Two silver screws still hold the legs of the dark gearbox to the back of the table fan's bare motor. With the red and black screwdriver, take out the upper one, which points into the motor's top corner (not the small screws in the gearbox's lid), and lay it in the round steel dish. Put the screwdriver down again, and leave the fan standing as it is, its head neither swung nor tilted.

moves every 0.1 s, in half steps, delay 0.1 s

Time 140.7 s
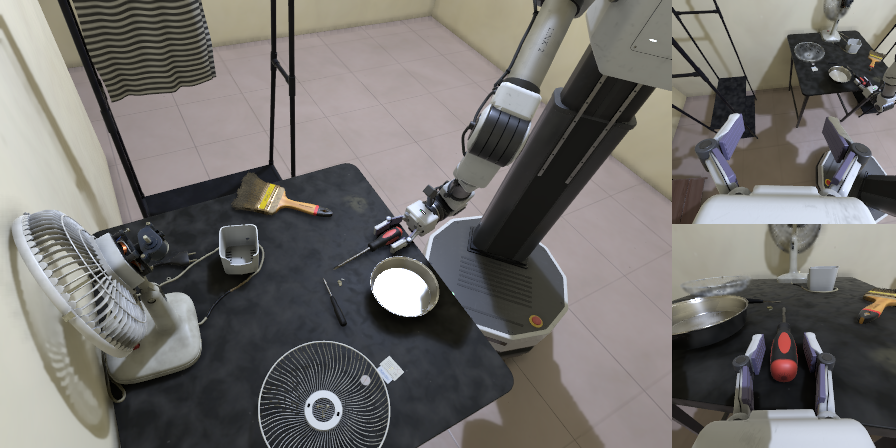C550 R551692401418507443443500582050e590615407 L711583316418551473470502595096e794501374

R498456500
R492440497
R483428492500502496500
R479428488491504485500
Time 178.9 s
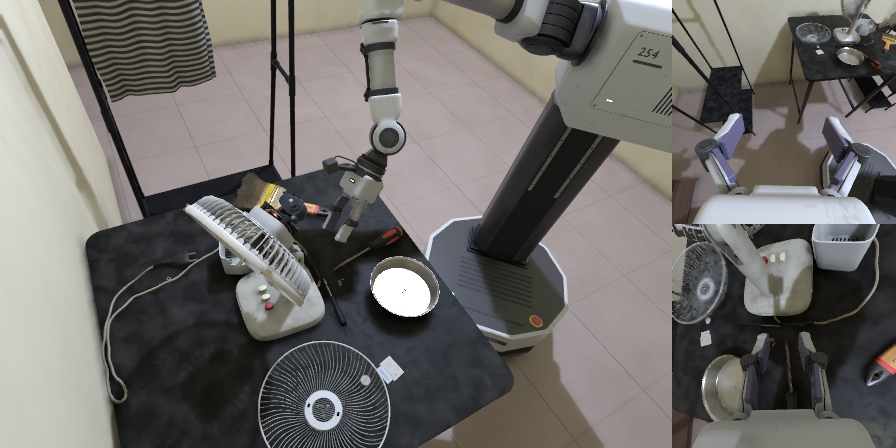C550 R515669388458576450455530584038e534565463 L711616317418551473470502595096e794534374

R384498527510530525500
R384496523517526531500
R387496519521522534500
R399494512519518534500
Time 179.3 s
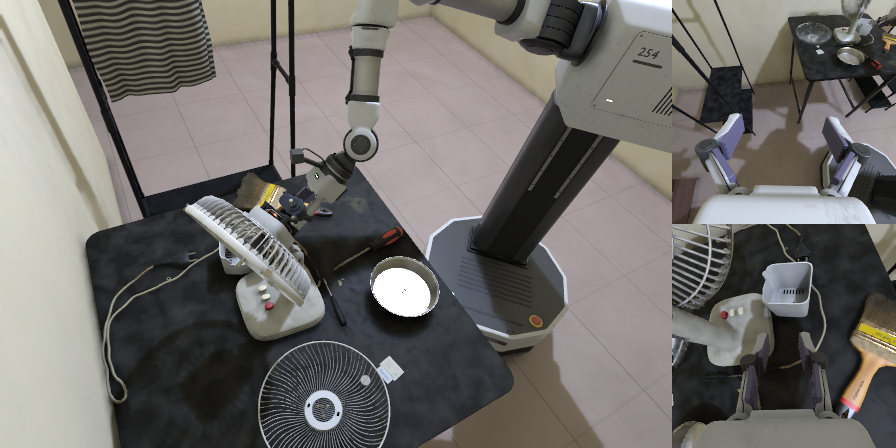C550 R491669393437570466469517594038e534566458 L711617316418551473470502595096e794534374

R416494506517514531500
R442494504512510523500
R464496501509506515500
R486496499505502508500
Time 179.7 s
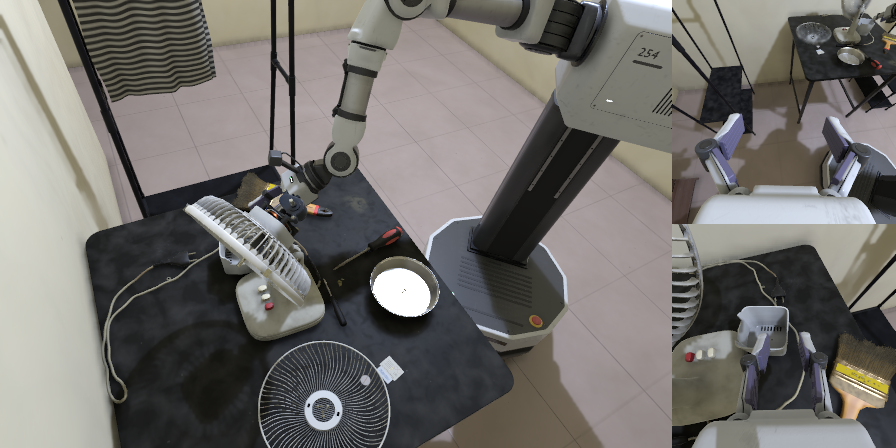C550 R475669395423560480476502597038e536569444 L711617316418551473470502595096e794534374

hold
R502496500500500502500
hold
hold
